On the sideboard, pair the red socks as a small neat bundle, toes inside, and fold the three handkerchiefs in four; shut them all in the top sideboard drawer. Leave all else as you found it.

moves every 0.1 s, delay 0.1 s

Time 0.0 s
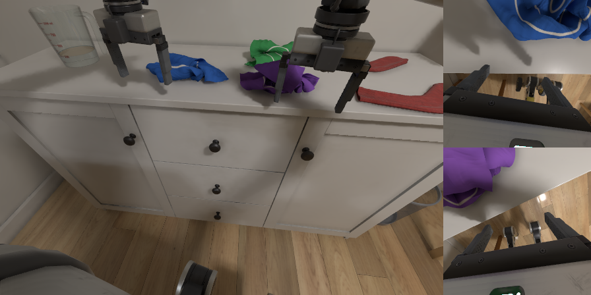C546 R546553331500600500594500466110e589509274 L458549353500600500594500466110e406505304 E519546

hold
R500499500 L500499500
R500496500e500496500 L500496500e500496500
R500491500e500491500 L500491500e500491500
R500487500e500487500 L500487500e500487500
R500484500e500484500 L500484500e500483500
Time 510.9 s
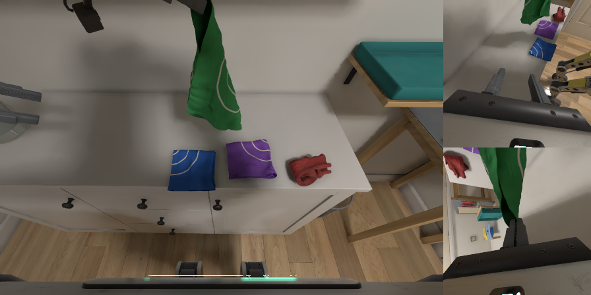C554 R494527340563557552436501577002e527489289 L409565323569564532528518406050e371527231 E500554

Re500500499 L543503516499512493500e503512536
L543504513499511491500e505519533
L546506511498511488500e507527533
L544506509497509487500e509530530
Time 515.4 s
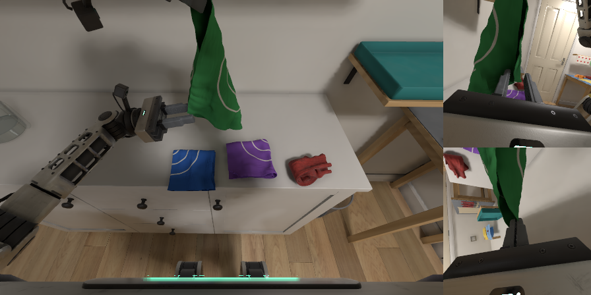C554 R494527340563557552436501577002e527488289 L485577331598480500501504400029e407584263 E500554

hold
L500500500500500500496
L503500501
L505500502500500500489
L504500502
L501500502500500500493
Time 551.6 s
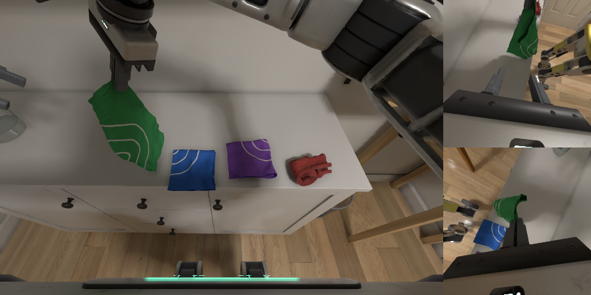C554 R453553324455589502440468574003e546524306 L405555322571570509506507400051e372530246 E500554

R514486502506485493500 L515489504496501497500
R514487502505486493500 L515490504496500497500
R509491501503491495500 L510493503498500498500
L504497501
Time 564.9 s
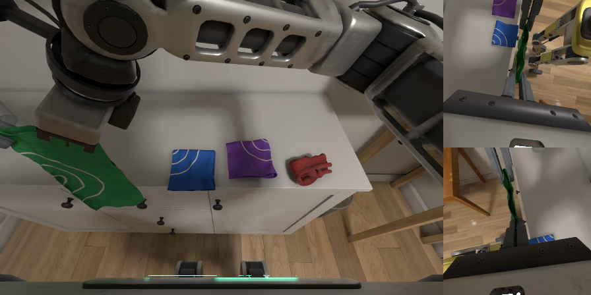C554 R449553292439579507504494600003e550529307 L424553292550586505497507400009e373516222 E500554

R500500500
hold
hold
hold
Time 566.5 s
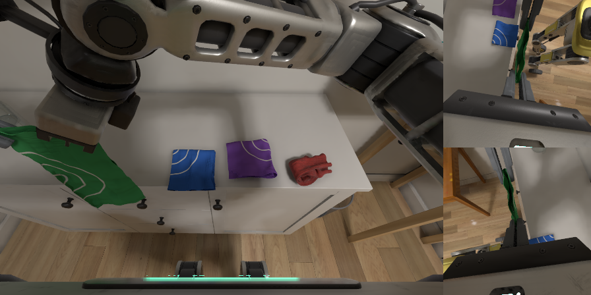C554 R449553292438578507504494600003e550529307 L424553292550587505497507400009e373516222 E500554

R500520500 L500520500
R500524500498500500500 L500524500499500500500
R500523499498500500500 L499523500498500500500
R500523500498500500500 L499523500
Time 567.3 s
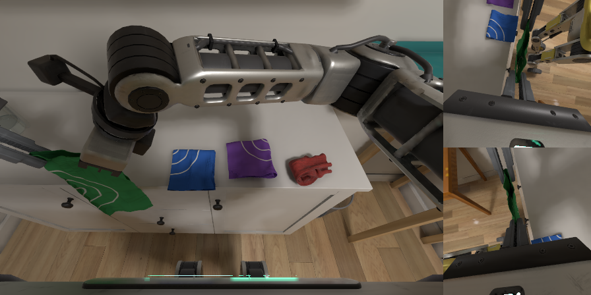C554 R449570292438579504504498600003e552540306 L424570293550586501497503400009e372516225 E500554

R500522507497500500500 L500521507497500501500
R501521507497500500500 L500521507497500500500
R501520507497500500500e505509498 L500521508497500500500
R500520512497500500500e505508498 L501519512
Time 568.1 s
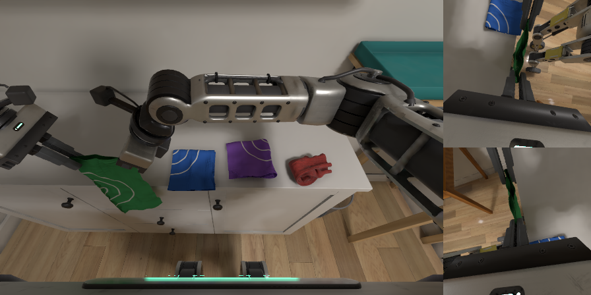C554 R450587301438579498503505600003e556549304 L425587302550586494496495400009e371528239 E500554

R500518520 L500517519
R500517519499500500500 L500517519499500500500
R501516519499500500500 L501516520499500500500
R501511522 L501511522500500500500
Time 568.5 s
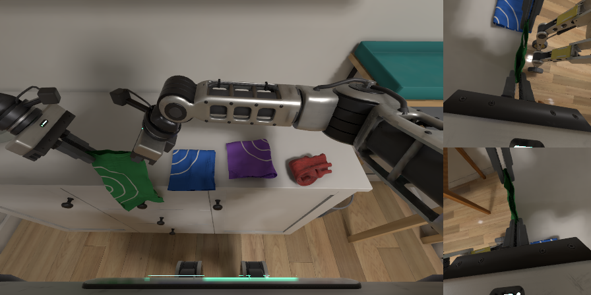C554 R450595310438578497504507600003e555553303 L425595310550587493497494400009e372536247 E500554

R501504524501500500500 L500504524502500500500
R500501525502500500500 L500501526503500500500
R500501525503500500500 L501501526503500500500
R501501526503500500500 L501501526503500500500
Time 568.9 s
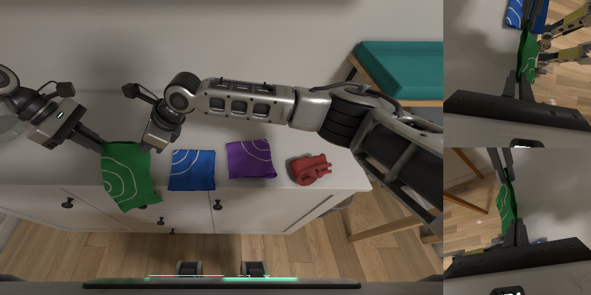C554 R450598320438578498504506600003e554554302 L425598320550587494496495400009e375542256 E500554

R501501526503500500500 L501500526
R501501526 L501501525502500500500e509505519
R500501525502501500500 L500501526503499500500
R501501525503501500500 L500501526503499500500
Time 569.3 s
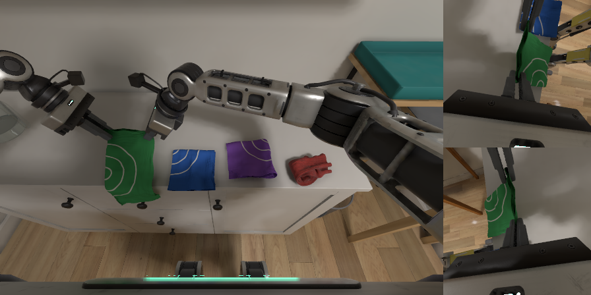C554 R451598331438579500503502600003e551553302 L426598331550587497496498400009e379546264 E500554

R501501526503500500500e490494501 L501501525503500500500
R501501526503500500500 L501501525
R501501524 L500501524502500501500
R500501514 L500501515
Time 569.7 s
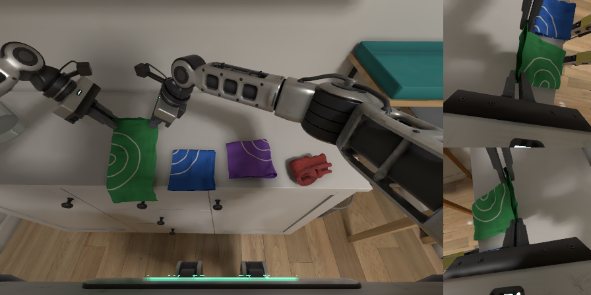C554 R451599342438579504504498600003e547551303 L426599342550586500497502400009e384548272 E500554

R500500505501500500500 L500501505501500500500
R500500500 L500500500
hold
hold
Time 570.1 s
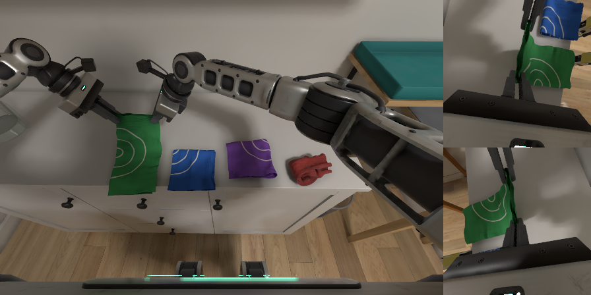C554 R451599346438578505504497600003e545551302 L426599346550587501497503400009e387549275 E500554

hold
R500500500
hold
R500500503 L500500504
R500501505 L500501509
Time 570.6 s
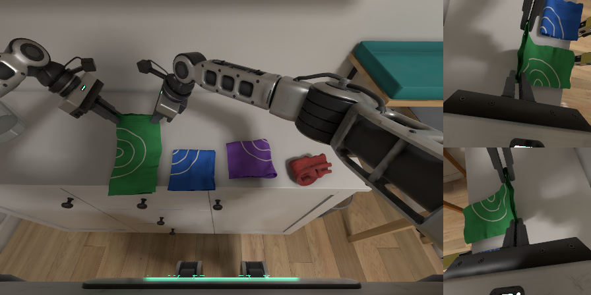C554 R451599346438578505504497600003e545551302 L426599346550587501497503400009e386548274 E500554

R500498500 L500499503501500500500
R500495492501500500500 L499495492502500500500
R500493487503500500500 L499493484503500500500
R499493486503500500500 L500492483503500500500
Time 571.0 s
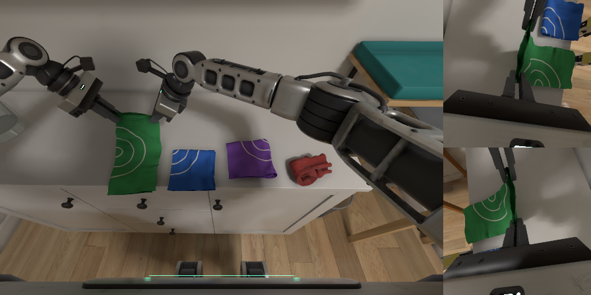C554 R451598345438578506504496600003e545551303 L426598346550587503497505400009e386548274 E500554

R500493486503500500500 L500493484503500500500
R500493484504500500500 L500494484503500500500
R500494483504500500500 L500495483504500499500
R499494483504500500500 L500494483505500499500
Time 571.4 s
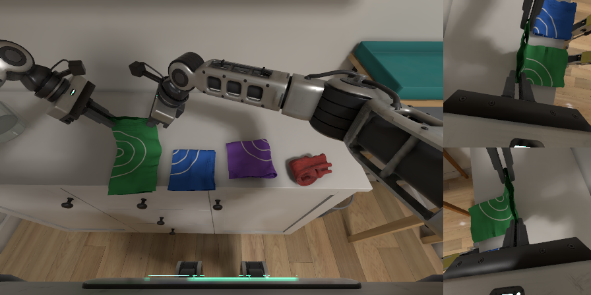C554 R451595338438578510504490599003e550550303 L426595339550586507497510401009e381546266 E500554

R499494484505500499500e506492503 L499494483505500500500
R499495484505500499500 L499494484504500500500
R500496485504500500500 L500496485504500500500
R500499485504500500500 L500499485504500500500
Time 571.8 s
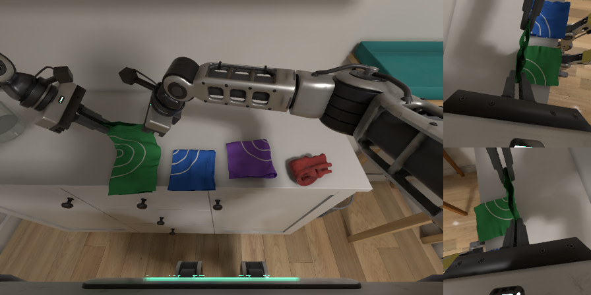C554 R451593331439578516504483599003e554548304 L425592332550586513497517402009e376542257 E500554

R500500485505500500500 L500500485505500499500
R499500485505500500500 L499500486505500499500
R499500486505500500500 L499500486505500500500
R500501486504500500500 L500501486504501500500
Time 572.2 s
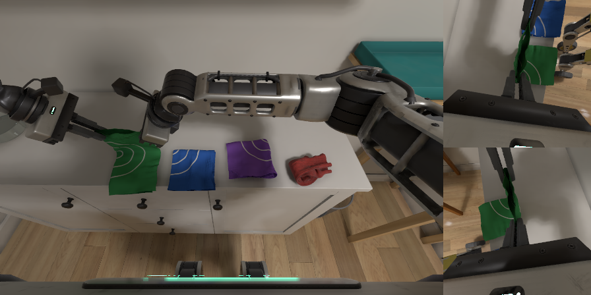C554 R450592325439576521504476597003e555548304 L425592325551584520497524403009e373537248 E500554

R500504486504500500500 L500504486504501500500
R500507487505500500500 L500507487504500500500
R500508487505500500500 L500508487505500500500
R500509487505500499500 L500509487505500499500
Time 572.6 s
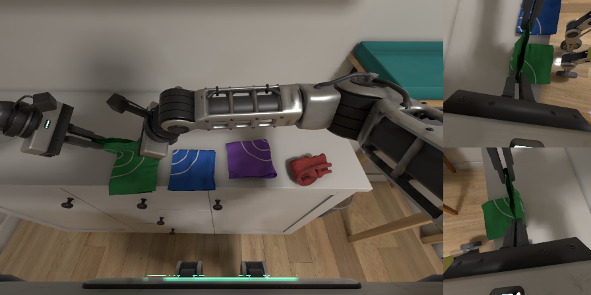C554 R450594319439575526504470595003e556550304 L425594320550583525497531405009e371531242 E500554

R499509487505500499500 L499509487505500499500
R499509487505500500500 L499509487504500500500
R500510489504500500500 L500510489504500500500
R500511490504500500500 L500512491504500500500
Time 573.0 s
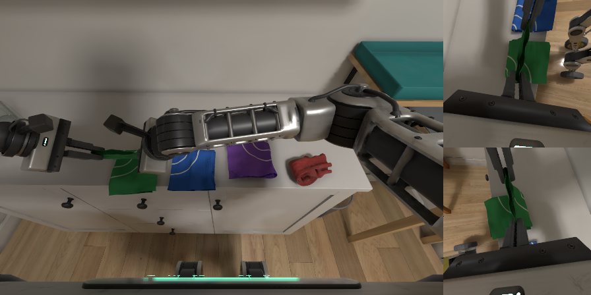C554 R450598313439573531504463593003e555554302 L425598314551580530497537407009e371526237 E500554

R499512491504500500500 L499513491504500500500
R499513491504499500500 L499512491504500500500
R500512492504499500500 L500512491504500500500
R500512492504500500500 L500512492504500500500
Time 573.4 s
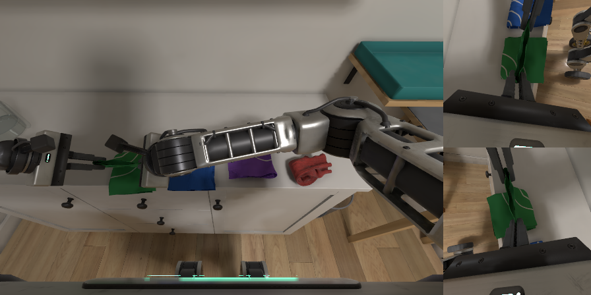C554 R450604310439571535503458591003e554558301 L425604310551578535497543410009e371523235 E500554

R500508494 L499508494
L499503498
hold
hold
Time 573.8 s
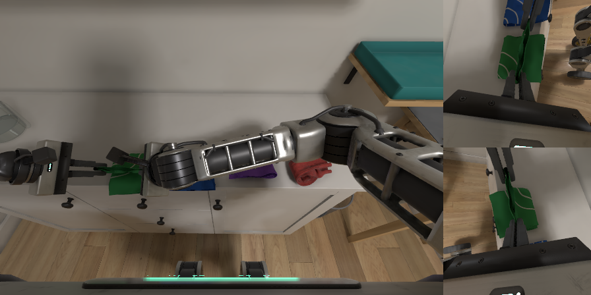C554 R450606308439570537503455589003e554561299 L425606308551577538497545411009e371523234 E500554

L500500500
R500501500501500500500 L500501499
R500504498502500500500 L501504497502500500500
R500508495503500500500 L501507495503500500500
R501509494503500500500 L501509494503500500500
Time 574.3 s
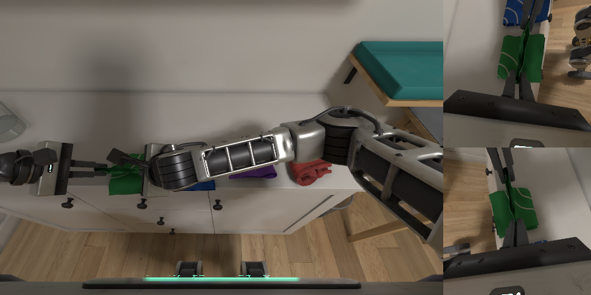C554 R450607307439570538503454589003e554562299 L425607308551577538497546411009e371523234 E500554

R501508494503500500500e498504498 L501509494503500500500
R501509495503500500500 L501509494503500500500
R500509495503500500500 L500509494503500500500
R500510495504500500500 L501509494504500500500
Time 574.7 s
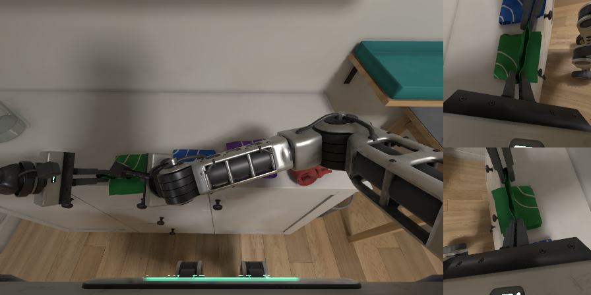C554 R450611305440568541503450587003e553564297 L425611305551575542497550414009e371523234 E500554

R501510495505500499500 L501509495505500500500
R501510496505500500500 L501509495505500499500
R500509497504500500500 L500509495504500500500
R500506498 L499506497
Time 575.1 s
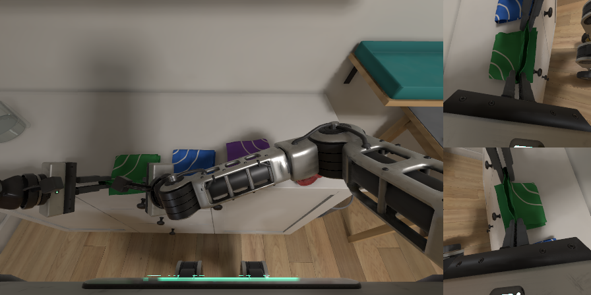C554 R450615303440566546503445583003e553568295 L425615303552572547497556417009e371524233 E500554

hold
hold
R500500500500500500513 L500499500500500500515
R501498499 L499498499
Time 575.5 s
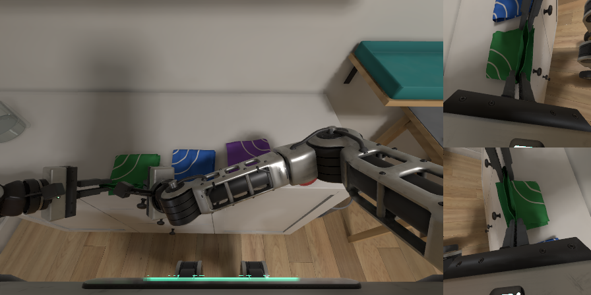C554 R450616302440565547503443582003e552569294 L425616302551571548497557418009e371525233 E500554

R502496499 L499497499
R501497499 L499497499
hold
hold
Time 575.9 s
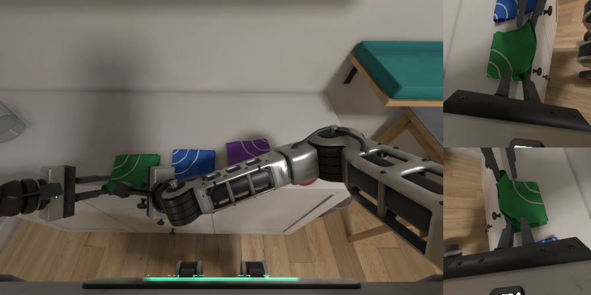C554 R451615302440565547503443582016e553569295 L425615302551571548497557418024e371524232 E500554

hold
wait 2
R506496497500500500504 L496496497
R511493494500500500508 L491492494500500500503
R514491494 L488490493e501494481
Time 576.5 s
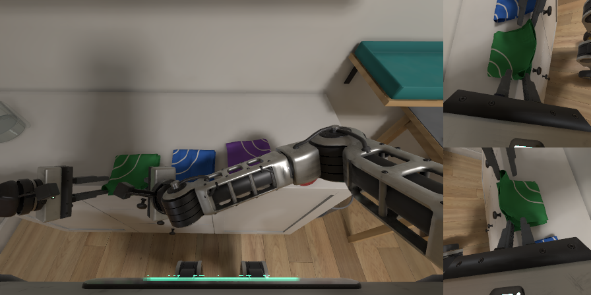C554 R452614301440565547503443582024e553569294 L424614301551571548497557418025e371524231 E500554

R513491493500500500504 L487491493
R513492493 L487491494
R512493494 L489492493
R508495497 L494495496
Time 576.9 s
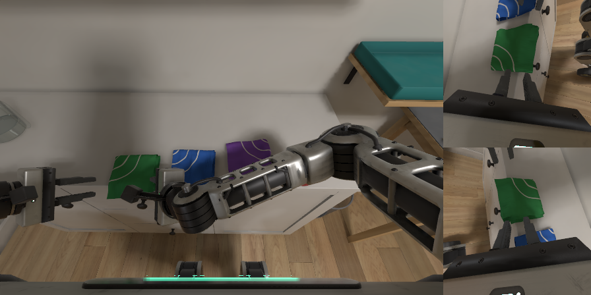C554 R458611298440565547503443582028e558568295 L418610298551571548497557418027e372521224 E500554

L498498499
R500500500
hold
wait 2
B498500500
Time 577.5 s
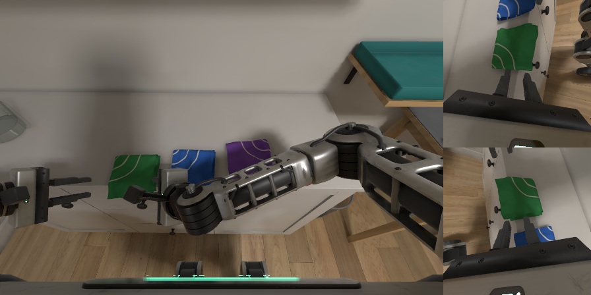C554 R459610298440565547503443582028e560568295 L417609297551571548497557418027e372520222 E500554

B489500500
B474500500
B459500500
B449500500
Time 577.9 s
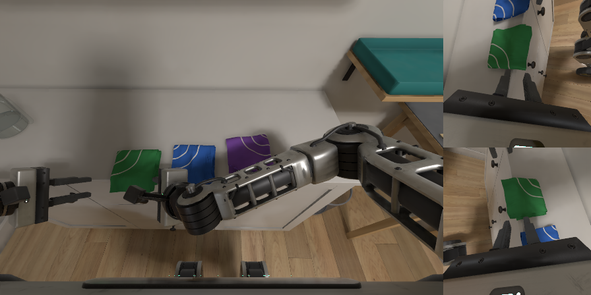C555 R459610297440565547503444583028e560568297 L417609297551571548497557418027e372520224 E500554

B444500499
B443500499
B449500500
B459500500
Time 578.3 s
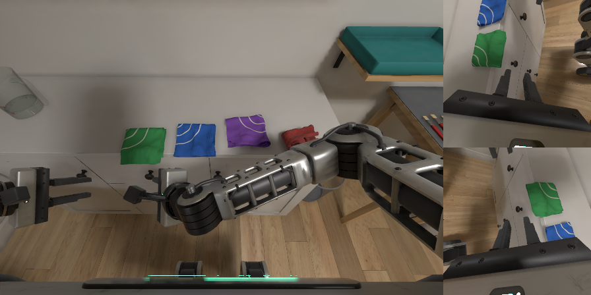C554 R459610298440565547503443582028e560568298 L417609297551571548497557418027e372520225 E500554

B474500500
B489500500
L500501501
hold
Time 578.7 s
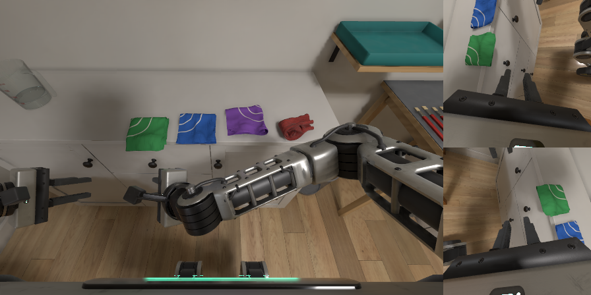C554 R459610298440565547503443582028e560568295 L417609298551571548497557418027e372520222 E500554

hold
hold
hold
hold
R500502500 L500502500
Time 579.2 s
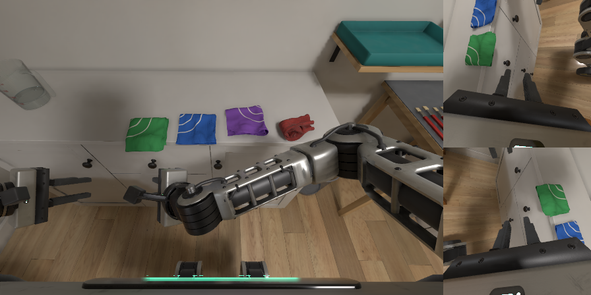C554 R459610297440565547503443582028e560568295 L417609297551571548497557418027e372520222 E500554

R500509500e500509500 L500508500e500509500
R500517500e500518500 L500517500e500517500
R500524500e500523500 L500524500e500523500
R500526500e500524499 L500527500e499525502
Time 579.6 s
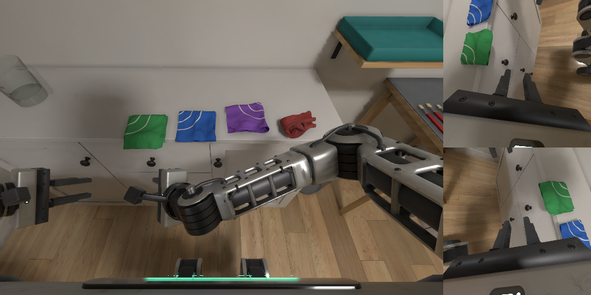C554 R459611297440565547503443582028e560567295 L417610297551571548497557418027e372519222 E500554

R500526500e500524498 L500526500e499525502
R500522500e500521499 L500521500e500521500
R500517500e500518501 L500517500e500518499
R500511500e500515503 L500511500e501514497
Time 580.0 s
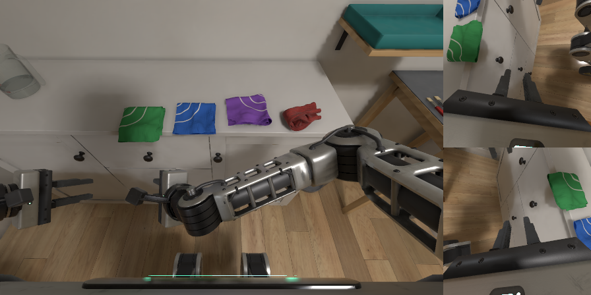C554 R459612298440565547503443582028e560568295 L417611297551571548497557418027e372520223 E500554

hold
hold
hold
hold
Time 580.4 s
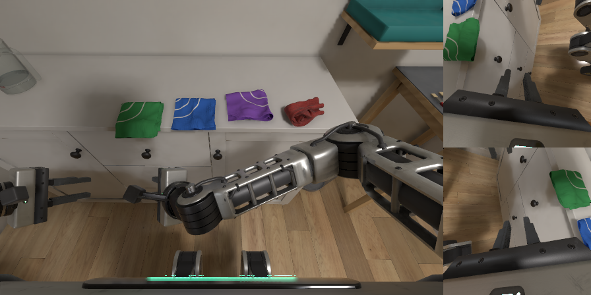C554 R459610298440565547503443582028e560568295 L417609297551571548497557418027e372520222 E500554

hold
R512495504497507501503
R524489508495513503506
R529486509494516503500
R528486509493516503503
